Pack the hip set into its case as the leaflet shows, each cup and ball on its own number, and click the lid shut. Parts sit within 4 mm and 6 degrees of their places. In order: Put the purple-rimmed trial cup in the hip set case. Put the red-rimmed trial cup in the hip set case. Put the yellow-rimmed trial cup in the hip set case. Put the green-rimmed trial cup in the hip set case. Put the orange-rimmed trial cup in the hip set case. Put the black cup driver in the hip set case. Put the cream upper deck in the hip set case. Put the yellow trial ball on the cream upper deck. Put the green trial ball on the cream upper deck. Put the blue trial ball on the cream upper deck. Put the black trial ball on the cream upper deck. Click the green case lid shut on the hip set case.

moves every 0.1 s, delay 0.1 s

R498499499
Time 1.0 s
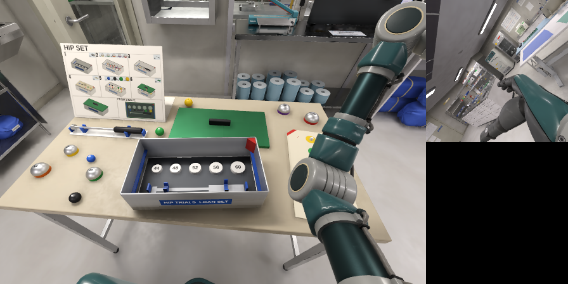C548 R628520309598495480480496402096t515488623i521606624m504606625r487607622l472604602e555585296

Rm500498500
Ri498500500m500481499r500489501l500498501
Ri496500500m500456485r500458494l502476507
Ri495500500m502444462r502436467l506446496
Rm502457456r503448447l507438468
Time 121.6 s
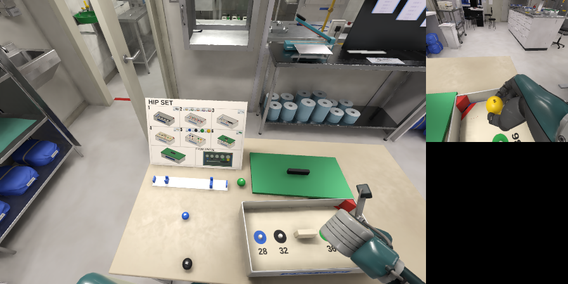C548 R607643293526584548588500453021t514523624i515571625m506545562r490543556l478542551e613597212

hold
R499499500
R499501500
R499509500
R498517499
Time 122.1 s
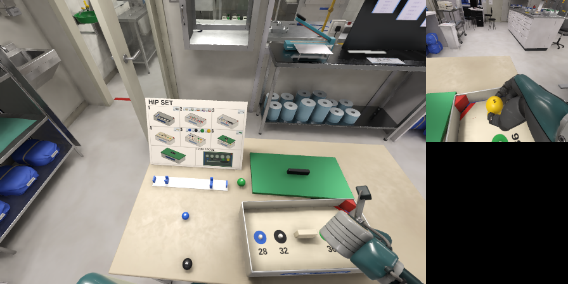C548 R608644293526584548588500453021t514523624i515571625m506545562r490543556l478542551e612597212

R498519499
R498516499
R498512499
R498509500
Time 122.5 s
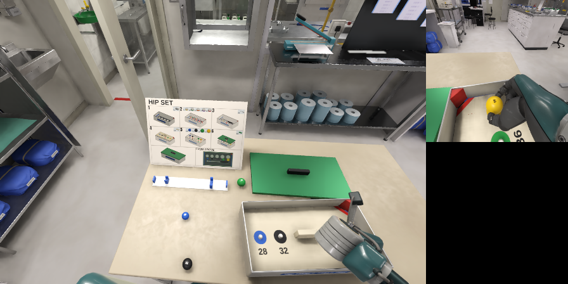C548 R607651293526584548588500453021t514523624i515571625m506545562r490543556l478542551e611600211

R499507500
R499506499
R499504499
R499503499
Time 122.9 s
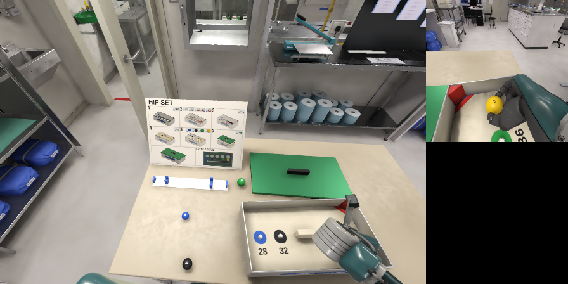C548 R607654293526584548588500453021t514523624i515571625m506545562r490543556l478542551e610601211

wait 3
Rt500507499i501493499
Rt499500500i500499500
Rt500499500i500501500
Rt500498500i500502500
Rt500498500i500502500
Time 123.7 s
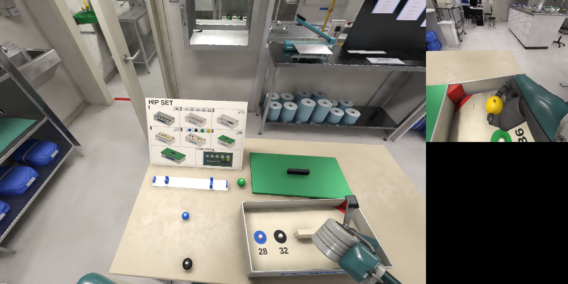C548 R608655293526584548588500453023t515521624i515573625m506545562r490543556l478542551e610602211

Rt500497500i500503500
Rt500497500m500500501r500500501l500500501
Rm500499505r500498503l500498504
Rm500498507r500497504l500499503
Rm500498507r500499505l501498505
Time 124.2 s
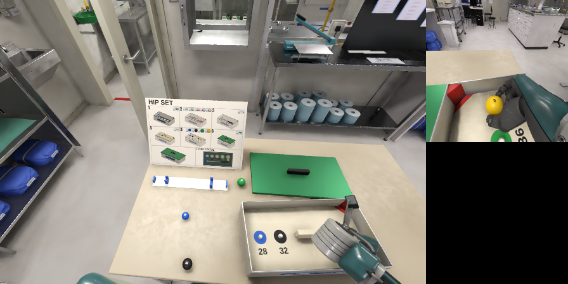C548 R607655293526584548588500453028t514518624i515576625m506545565r490542558l478541553e610602211

R499492500m500499507r500499504l501500503
R499480500m500500505l500500503
R498469503r500500502l500500502e508488503
R498463510500499500500r500500502
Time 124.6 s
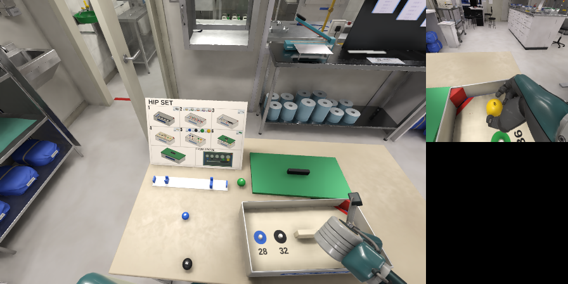C548 R607650293526584548588500453027t514517624i515576625m506543573r490540563l478540557e610600211

R497467523500497500500r500500502l500500501
R495478539499494500500r500500502l500500501
R491488549499491500500r500500502
R487493552498489501500e492508538
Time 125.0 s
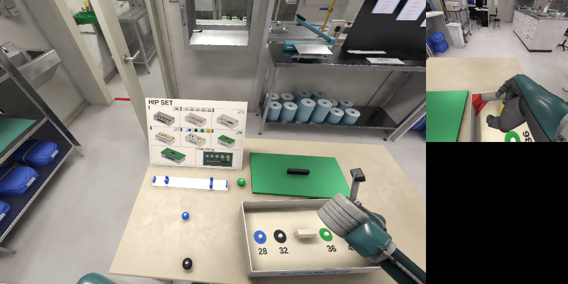C548 R606638306523584549591500459027t514517624i515576625m506543574r490540565l478540558e611600219

R482495551499488501500e492505537
R478496549499487500500l501499501
R473499546499486500500
R469500543498486500500
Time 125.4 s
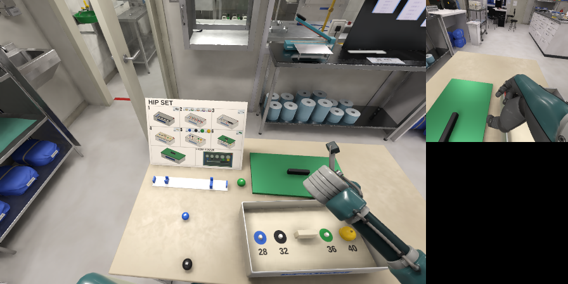C548 R598637327513586550597500476027t514517624i515576625m506543574r490540566l479539559e607603235

R464502539498487501500e484505533
R459504535499487501500e483504531
R456505529499487500500e482505527
R453506524499487500500e481506524
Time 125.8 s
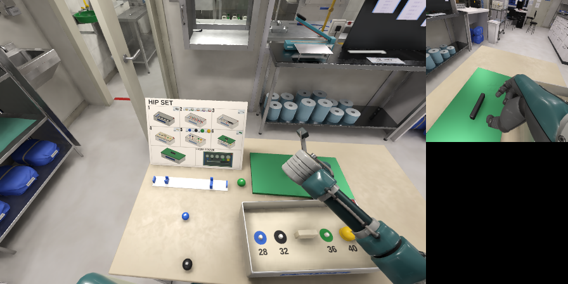C548 R582638343502587549600500495027t515517624i515576625m506543574r490540566l479539560e600606249

R450508518498487500500e481506521
R448510512498487500500e481507518
R448512507499487500500e481508514
R448514502499487500500e481509511
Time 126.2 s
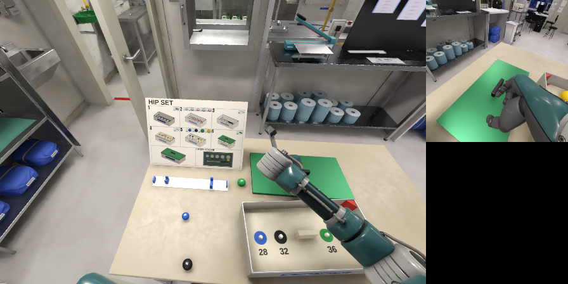C548 R558643350492589546599500516028t515517624i515576625m506543574r490540566l479539560e589609260

R449516497498487500500e482509508
R451518494498488500500e482510506
R457519492499490499500e483510504
R464520492499493499500
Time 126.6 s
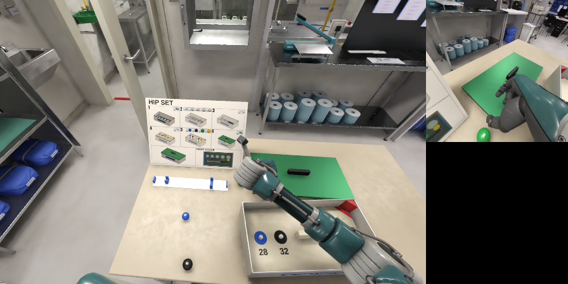C548 R540649349486590542595500532028t515517624i515576625m506543574r490540566l479539560e583612263

R473521492499495500500
R483521494
R491516496500499500500
hold
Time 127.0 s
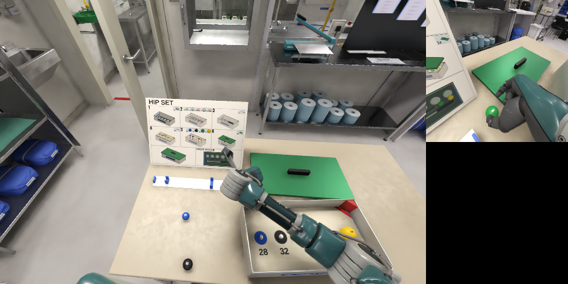C548 R531658346484590540593500537028t514517624i515576625m506543574r490540566l479539560e578617263

hold
hold
R500509499t500497500i500503500
R501519499501500500500e500503496
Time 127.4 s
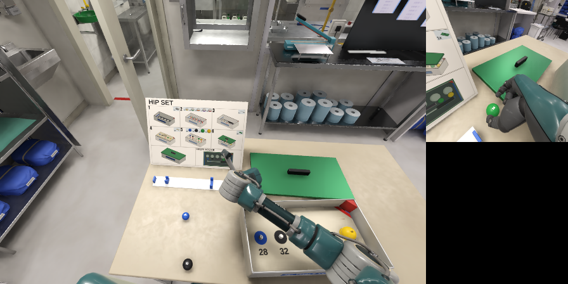C548 R530659346484590540593500537028t515517624i515576625m506543574r490540566l479539560e577617262

R500522499e500503496
R500518499
R499511499
hold
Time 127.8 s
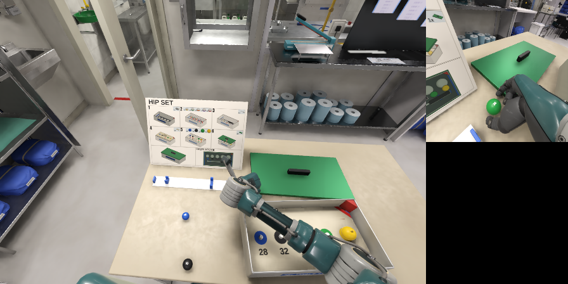C548 R531668346484590541593500537032t514515624i515579625m506543574r490540566l479539560e576619261

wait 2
Rt501506500i501495500
hold
Ri500495500
Rt500504500i500495500
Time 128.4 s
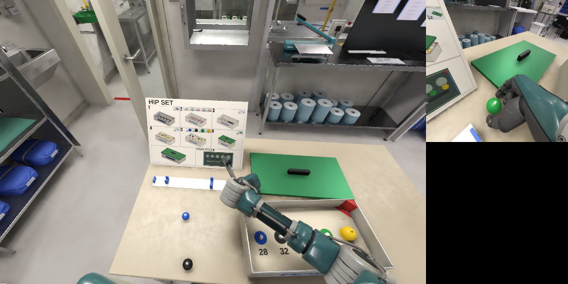C548 R531668346484590541593500537026t515518624i515576625m506543574r490540566l479539560e576619261

Rt500504500i500495500
Rt500504500i500495500
Rt500504500i500495500
Rt500502499i500497499
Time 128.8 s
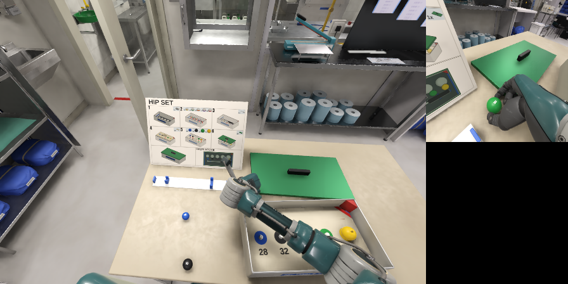C548 R531668346484590541593500537020t515523625i515571626m506543574r490540566l479539560e576619261

Rt500507498i501492498m500500499r500500498l500500499
Rt501513497i502487497m500500497r500500497l500500497
R499499499t501515497i501487497l501500497
R499497499i501487497m500500497r500500497
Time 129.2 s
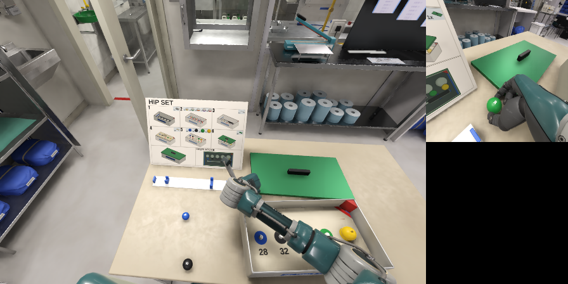C548 R531668346484590541593500537018t515523624i516569625m506543572r490540564l479539558e576619261

R499491499i501487497m500500497r500500497l501501497
R500482499500499500500m500500497
R504473495m500500497r500500497
R511467489500499500500m500500497r500500497l500500498e520489496
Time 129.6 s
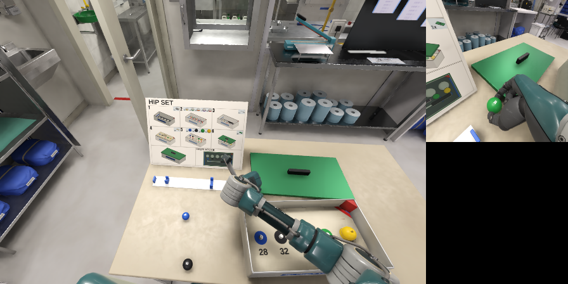C548 R531663345483590541592500538017t515524624i515569625m507543568r490540561l479540555e577618261

R519465482500498500500e529486490
R527467476500497500500m500500497r500501497l500500498e535485482
R531471472500497500500e537485475
R534475470500497500500e537483469
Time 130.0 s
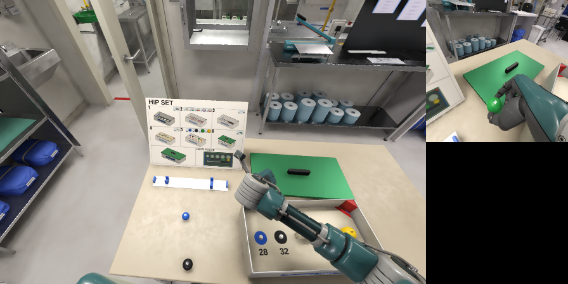C548 R541649337482590540591500541017t515524624i515569625m507544565r491541558l479540552e588613256

R534479469499496500500m500501498r499501499l500501499e537480465
R535482468499496500500e536477461
R536485467500497500500e535474457
R537486466500497499500r500501499l500501499e533470453
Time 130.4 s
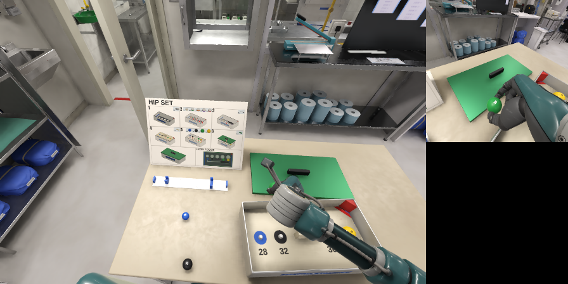C548 R556640324480590539589501546018t515524624i515569625m507544563r490541557l479541551e603605242

R537488466500497499500e530465450
R538489467500497500500
R538491466500497500500
R538492466500497500500
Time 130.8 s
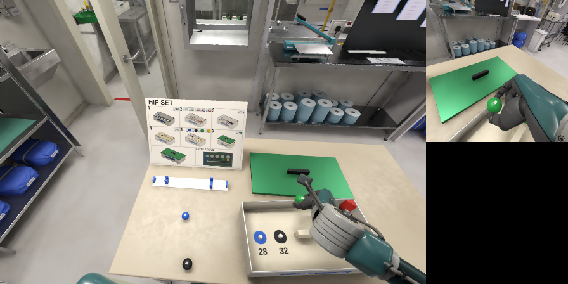C548 R572636310478590538587500550018t515524624i515569625m507545563r490542556l478542551e616591222

R537494466500497500500
R536496468500497500500
R529503473
R520513481
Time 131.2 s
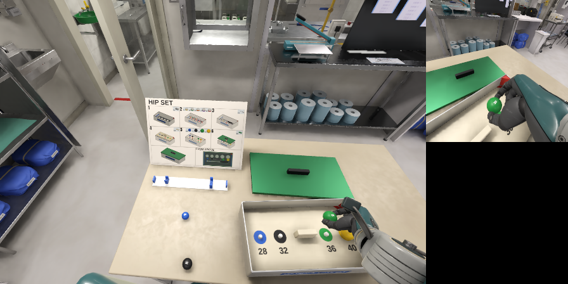C548 R588634297477590537585500553018t515524624i515569625m507545563r490542556l478542551e620570200

R510520490
R503522496
R499517499
R498509500
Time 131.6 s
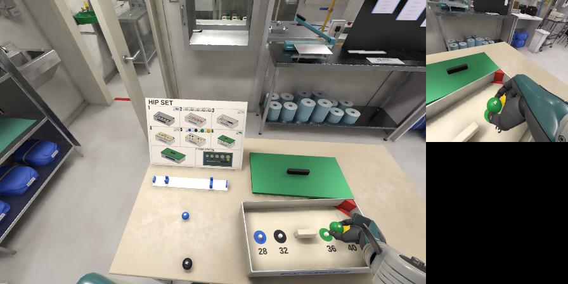C548 R592642293476590537585500553018t515524624i515569625m507545563r490542556l478542551e620565196

hold
R499499499
hold
R498504499
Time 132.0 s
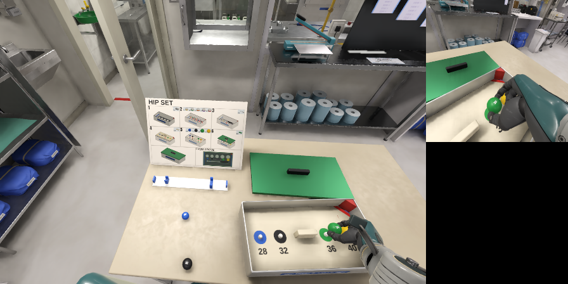C548 R592643293477590537585500553018t515524624i515569625m507545563r490542556l478542551e620567196

R498512499
R498517499
R498517500
R498515499
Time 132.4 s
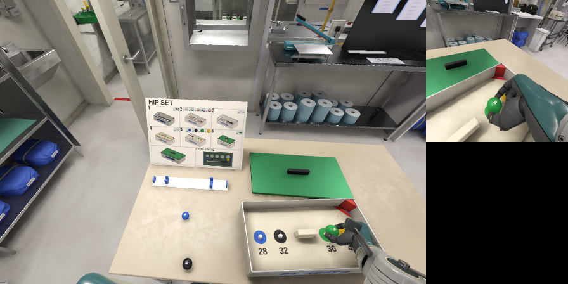C548 R592649293477590537585500553018t515524624i515569625m507545563r490542556l478542551e620569197

R499511499
R499508499
R499506500
R499505499
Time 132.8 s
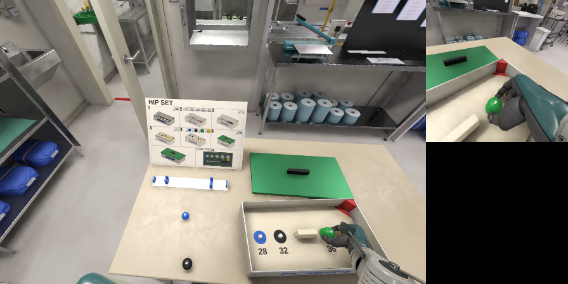C548 R592653293477590537585500553018t515524624i515569625m507545563r490542556l478542551e619572198

R498503499
R498502499
hold
R499500500
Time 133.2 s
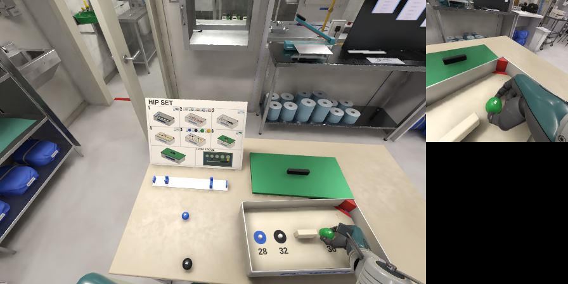C548 R592655293477590537585500553018t515524624i515569625m507545563r490542556l478542551e619574199

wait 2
Rt500507499i501493499
Rt500501500i500499500
Rt500499500i500501500
Rt500498500i500502500
Rt500498500i500502500
Rt500498500i500503500
Rt500498500
Ri500502500m500499505r500500503l500499503
Rm500498507r500499503
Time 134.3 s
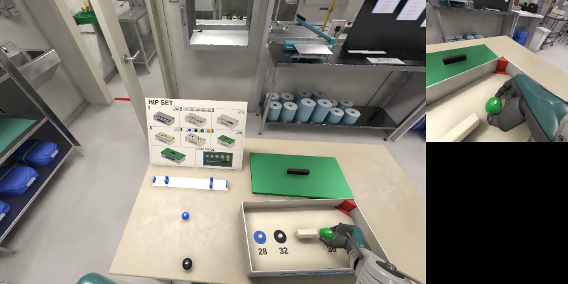C548 R592655293477590537585500553023t515521624i515573626m507545563r490542556l478542551e619574199

Rm500498508r500498507l501498506
R499492499m500500506r500500504l500499503
R499480500m500501505r500499503
R494469502r500500502l500500502
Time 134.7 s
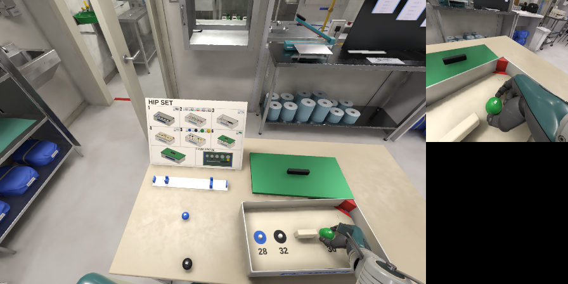C548 R592654293477590537585500553023t515520624i515574626m507542571r490541562l478540556e619573198

R487465505
R474470511r500500502
R459482518r500500502l500500502e500527525
R449491522r500500502e496542538
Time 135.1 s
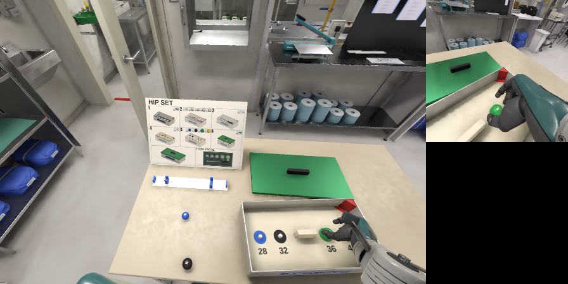C548 R587641295477590537585500553024t515520624i515574626m507543574r490541564l478540558e620571199

R447495523l501500501e491548544
R446497521500499500500l501500501e485548545
R446498520500498500500e480545546
R446498519501495501500e478537542
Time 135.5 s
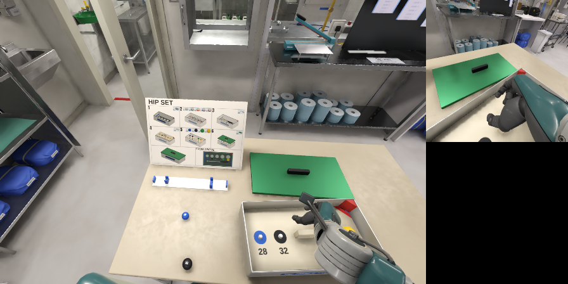C548 R565638304476590537584500554024t515520624i515574626m507543574r490541566l479540559e616590217

R446500518502491502500e478530536
R447500517504487502500e480522530
R447500516504484503500e482517526
R447500515504482503500e483514524
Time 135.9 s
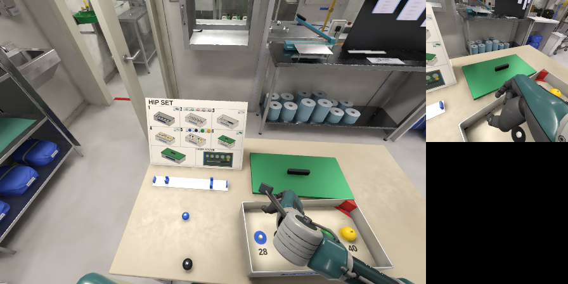C548 R543638312470588536577500563024t515520624i515574626m507543574r490541566l479539560e607604234

R447501515504482504500e483512523
R446502513503482504500e482510523
R445503512503482504500e481509522
R445504509503482505500e481509521
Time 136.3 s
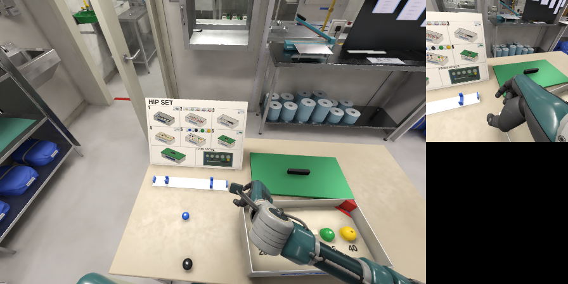C548 R520638318457585531558500581024t515520624i515574626m507543574r490541566l479539560e599610244

R445505507503483505500e481508521
R445507503502483505500
R445508499502482505500
R449512492502484505500e481509511
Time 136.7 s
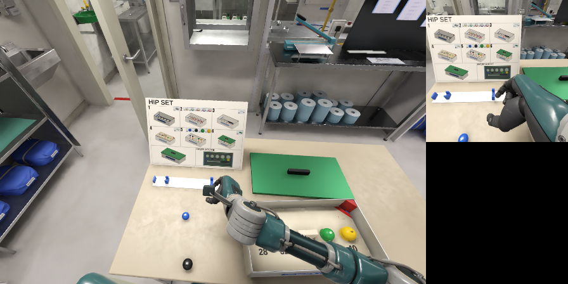C548 R496641321445581521535500594024t515520624i515574626m507543574r490541566l479539560e589614254

R454517483501487504500
R466524480500490503500
R481530482500494502500
R492531487e497510486
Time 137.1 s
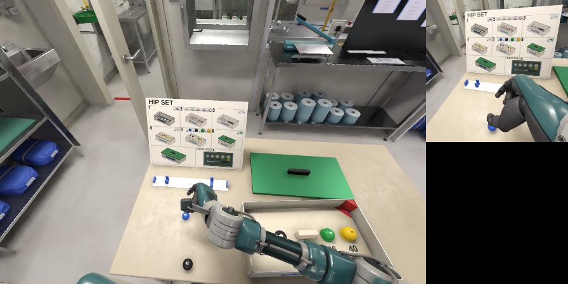C548 R477648315437577510516500599024t515520624i515574626m507543574r490541566l479539560e581619256

R498528494
R499520499
R499510500
hold
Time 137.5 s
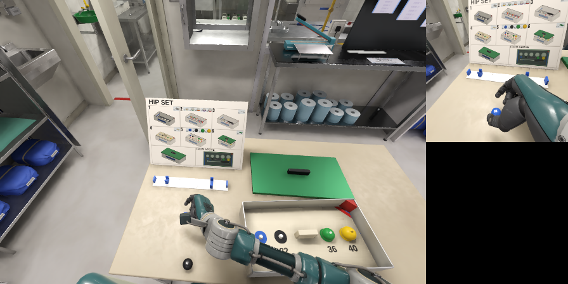C548 R476659312436577509514500599024t515520624i515574626m507543574r490541566l479539560e580622251

hold
R500511500t500498500i500501500
R501522500
R500524499
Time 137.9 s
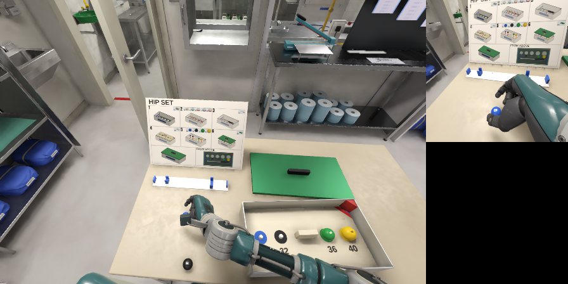C548 R476661312436577509514500599024t515520624i515574626m507543574r490541566l479539560e579623250

R499518499
R499510499e499500499
hold
hold
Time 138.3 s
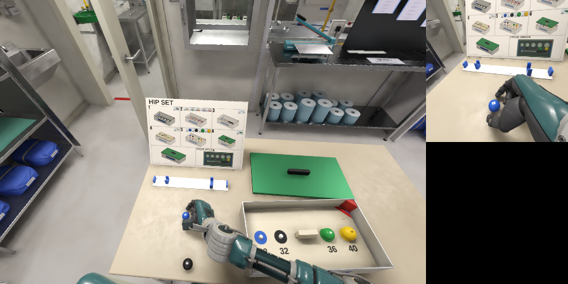C548 R476669312436577509514500599026t515518624i515575626m507543574r490541566l479539560e578625248

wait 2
Rt500503500i500496500
Rt500506500i500494500
R499500500i500494500
Rt500505500i500494500
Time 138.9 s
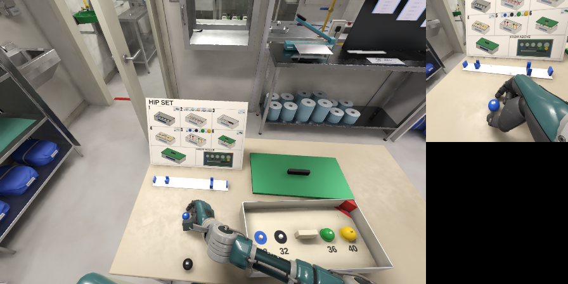C548 R476669312436577509514500599023t515520624i515572626m507543574r490541566l479539560e578625248

Rt500504500i500494500
Rt500504500i500494500
Rt500504500i500494500
Rt500502499i500496499
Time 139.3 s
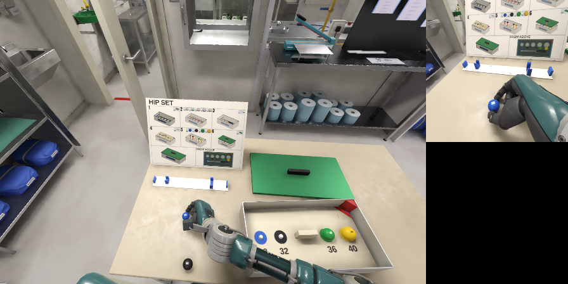C548 R476669312436577509514500599014t515525624i515566626m507543574r490541566l479539560e578625248

Rt501508498i502491497m500500498r500500499l500500499
Rt501513496i502487495m500500497r500500497l500500497
Rt501515496i502487496
R499499499t501515496i502487496m500500497r500500497
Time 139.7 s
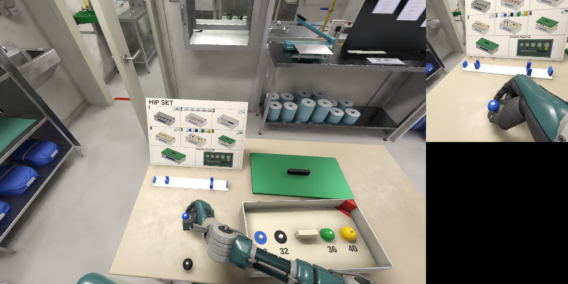C548 R476669312436577509514500599013t515526624i515563625m507544573r490541565l479540559e578625248

R499496499500499500500m500500497r500500497l501501498
R499488500m500500497l501501498
R499479501500497500500m500500497r500500497l501501498
R500468501500493500500m500500497r500500497l500500498
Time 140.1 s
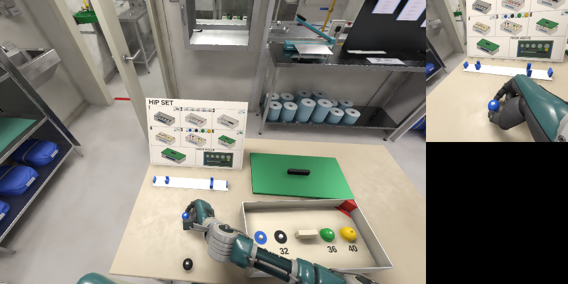C548 R476667312436577508513500599012t515526624i516563625m507544569r490541561l479540555e579624249

R502460501500489500500e521473526
R505454501500486500500m500500497r500501497l500500498e526463531
R509452502500485500500e528455531
R512454502500485500500e529450527
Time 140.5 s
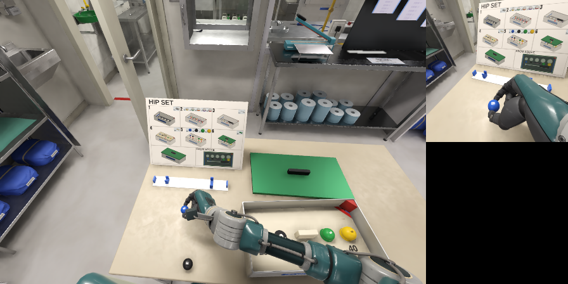C548 R477651312436577499499500600012t515527624i516563625m507544566r490541558l479540553e586614258

R514458502500485500500m500501498r499501499l500501499e528448521
R517464502500487500500e526449514
R518470502500489501500e523453508
R517479501500493501500r500501499l500501499e519462502
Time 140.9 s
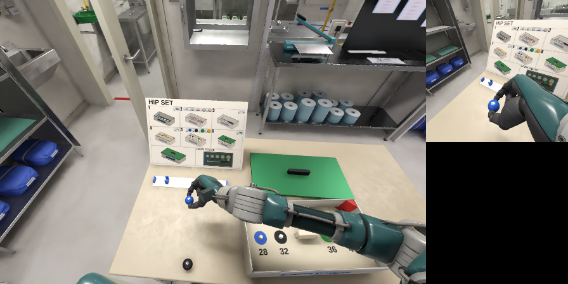C548 R484633312437577486478500598013t515527624i516563625m507545563r490542557l478541552e597593267

R514485500500496500500e514472499
R508492500
hold
hold
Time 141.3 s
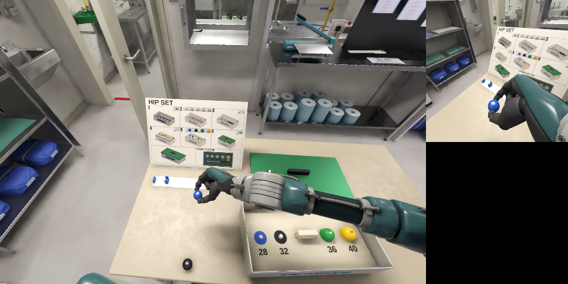C548 R490626313438576482471499596013t515527624i516563625m507545563r490543556l478542551e603581267

hold
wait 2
R499501499
hold
R499501499
